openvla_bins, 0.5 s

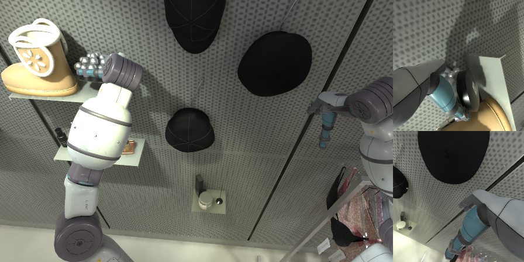R 384 -15 816, -2 64 77, 8 -76 64, 119, tips 21 -14 152, 30 130 154, 6 130 155. L -338 -218 871, -89 -12 43, -43 50 -75, 97, tips 22 1 154, 29 -122 154, 6 -113 155. Camera 2473, 2 -66 -75

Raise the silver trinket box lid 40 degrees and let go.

128 128 128 128 128 128 255 128 128 128 128 128 128 128 128 128 128 146 128 191 132 125 177 128 128 128 128 128 128 128 128 128
